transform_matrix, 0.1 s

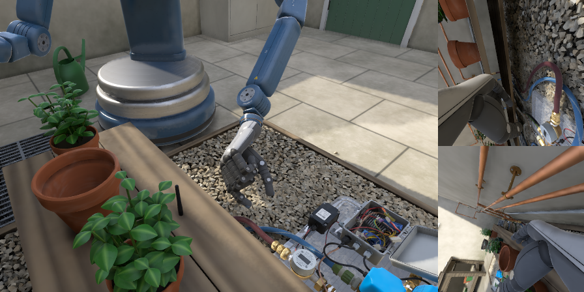R 831 -106 553, 2 100 1, 91 -1 -42, 136, tips 21 -16 175, 30 148 177, 6 149 178, -18 150 173, -40 147 146. L 776 520 241, 68 51 -52, -56 82 8, 28, tips 21 -32 177, 22 -101 178, 9 -61 105, -14 -57 94, -30 -55 84. Camera 1295 484 775, -80 -10 -59, -11 99 -2
right matrix: 0.419 0.908 0.015 0.831 -0.016 -0.009 1.000 -0.106 0.908 -0.420 0.010 0.553; gripper: 0.136; thumb: 0.021 -0.016 0.175; index: 0.030 0.148 0.177; middle: 0.006 0.149 0.178; ring: -0.018 0.150 0.173; little: -0.040 0.147 0.146
left matrix: -0.465 -0.563 0.683 0.776 -0.240 0.823 0.515 0.520 -0.852 0.075 -0.518 0.241; gripper: 0.028; thumb: 0.021 -0.032 0.177; index: 0.022 -0.101 0.178; middle: 0.009 -0.061 0.105; ring: -0.014 -0.057 0.094; little: -0.030 -0.055 0.084

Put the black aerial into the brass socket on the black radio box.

right matrix: 0.419 0.908 0.016 0.831 -0.016 -0.010 1.000 -0.106 0.908 -0.419 0.010 0.553; thumb: 0.021 -0.015 0.175
left matrix: -0.456 -0.454 0.766 0.776 -0.181 0.890 0.419 0.509 -0.872 0.052 -0.488 0.281; middle: 0.009 -0.061 0.106; ring: -0.015 -0.058 0.093
